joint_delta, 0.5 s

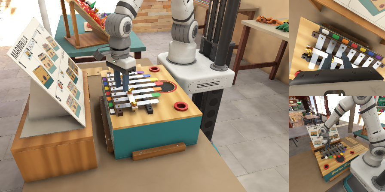R joints -36 24 111 0 45 8, 453 288 207, 0 0 -100, 47 -88 0, 33. Torso joints 485. Base. Camera 593 983 609, -26 -80 -53, -95 31 1

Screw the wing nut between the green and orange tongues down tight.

R503464562497476351499 B500500500
